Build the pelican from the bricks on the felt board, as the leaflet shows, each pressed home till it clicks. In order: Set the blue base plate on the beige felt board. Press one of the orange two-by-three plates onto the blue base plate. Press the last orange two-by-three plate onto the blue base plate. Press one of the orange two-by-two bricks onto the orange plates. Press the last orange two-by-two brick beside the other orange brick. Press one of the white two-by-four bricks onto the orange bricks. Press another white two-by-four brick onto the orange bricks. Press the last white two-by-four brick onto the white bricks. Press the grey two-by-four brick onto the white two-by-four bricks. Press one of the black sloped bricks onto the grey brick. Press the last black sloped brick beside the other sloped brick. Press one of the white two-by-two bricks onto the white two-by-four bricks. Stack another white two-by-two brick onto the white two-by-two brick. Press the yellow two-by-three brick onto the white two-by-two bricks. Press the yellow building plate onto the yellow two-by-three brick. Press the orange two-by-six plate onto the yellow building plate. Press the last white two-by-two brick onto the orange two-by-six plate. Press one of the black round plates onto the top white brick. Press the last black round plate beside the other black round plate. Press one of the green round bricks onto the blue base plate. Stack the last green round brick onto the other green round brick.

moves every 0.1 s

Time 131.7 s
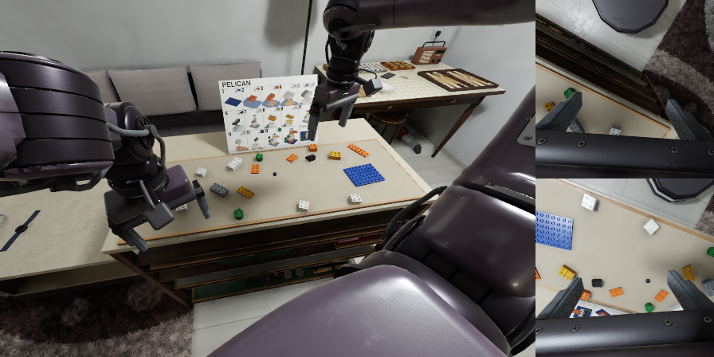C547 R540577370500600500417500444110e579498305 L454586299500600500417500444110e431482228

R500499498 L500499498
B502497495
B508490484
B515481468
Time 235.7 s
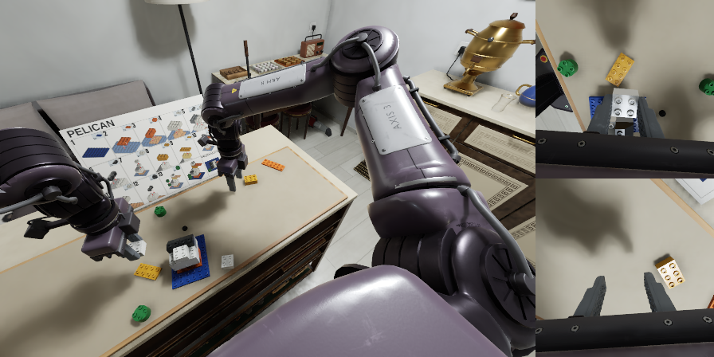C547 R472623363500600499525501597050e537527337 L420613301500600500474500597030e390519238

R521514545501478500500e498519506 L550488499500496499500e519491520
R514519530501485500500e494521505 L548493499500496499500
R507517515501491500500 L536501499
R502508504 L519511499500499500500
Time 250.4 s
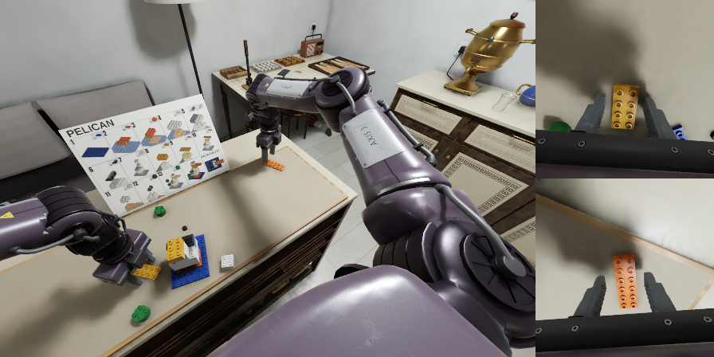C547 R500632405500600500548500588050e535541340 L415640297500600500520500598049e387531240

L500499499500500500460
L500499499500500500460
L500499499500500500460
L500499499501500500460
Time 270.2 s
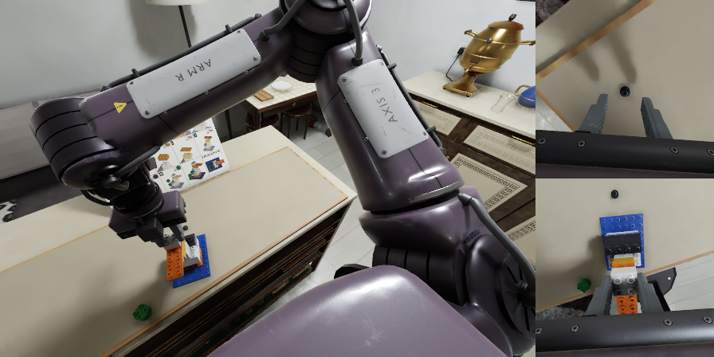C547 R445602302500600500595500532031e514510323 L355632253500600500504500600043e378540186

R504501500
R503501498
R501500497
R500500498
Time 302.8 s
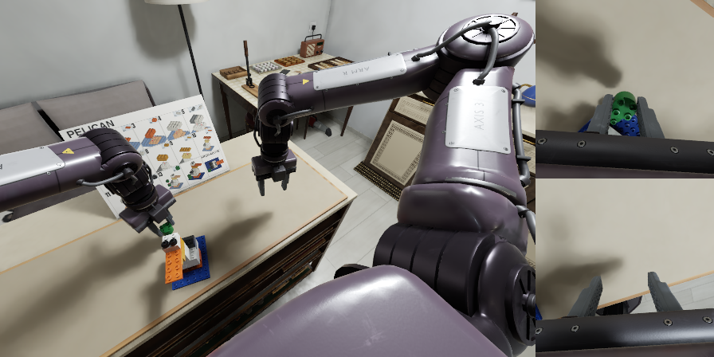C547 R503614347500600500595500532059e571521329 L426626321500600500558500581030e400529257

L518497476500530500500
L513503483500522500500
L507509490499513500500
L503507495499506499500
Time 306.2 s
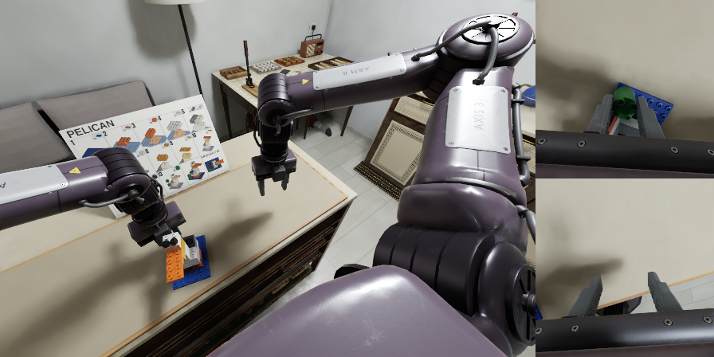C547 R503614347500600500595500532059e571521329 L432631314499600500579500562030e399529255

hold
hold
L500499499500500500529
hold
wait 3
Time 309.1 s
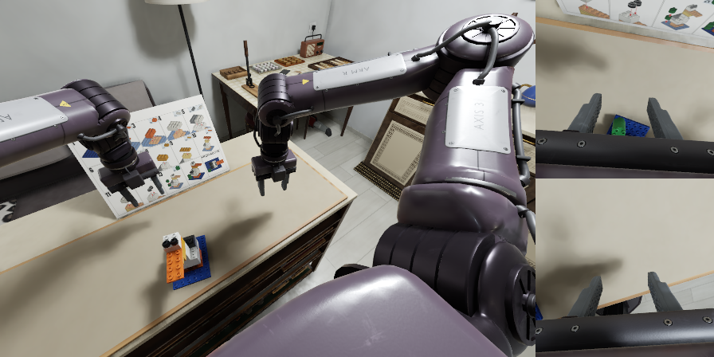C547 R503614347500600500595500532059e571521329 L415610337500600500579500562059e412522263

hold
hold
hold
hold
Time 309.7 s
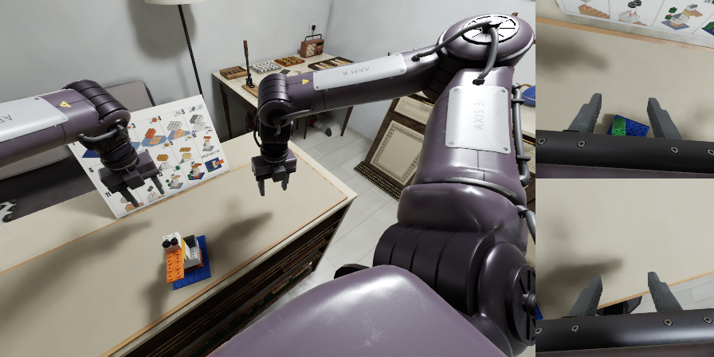C547 R503614347500600500595500532059e571521329 L415610337500600500579500562059e412523263

done
